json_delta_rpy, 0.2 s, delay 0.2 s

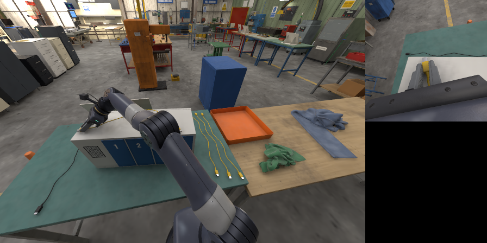R 476 595 288, -26 77 -58, 95 32 0, 15. Base. Head -4 42. Camera 25 149 707, 74 -6 -67, -7 -100 0

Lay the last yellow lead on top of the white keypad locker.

{"arm": {"position": {"x": -0.5, "y": 0.5, "z": -0.1}, "rotation": {"roll": -0.1, "pitch": 0.1, "yaw": 0.2}, "grip": 0.24}}
